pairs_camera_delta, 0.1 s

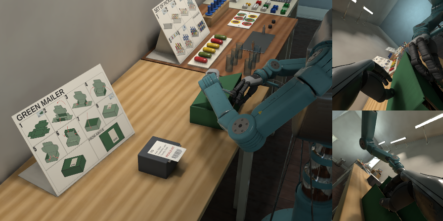R 289 -36 1812, -53 85 1, -54 -33 -77, 15, tips 15 32 124, 21 62 126, 4 61 125. L 184 -89 1815, 3 47 88, -8 88 -47, 18, tips 12 -32 123, 21 -65 126, 4 -65 126. Base. Camera 1912, 0 -83 -55

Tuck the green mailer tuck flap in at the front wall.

R: position x=+0 y=-2 z=-1 rotation rx=-0.1 ry=+0.1 rz=+0.2 grip=+2 thumb thumb_x=+0 thumb_y=+0 thumb_z=+0 index index_x=+0 index_y=-1 index_z=+0 middle middle_x=-1 middle_y=+4 middle_z=+2 | L: position x=+3 y=+4 z=+2 rotation rx=-0.4 ry=+0.4 rz=-0.4 grip=+10 thumb thumb_x=+9 thumb_y=+9 thumb_z=+2 index index_x=+0 index_y=+0 index_z=+0 middle middle_x=+0 middle_y=+0 middle_z=+0
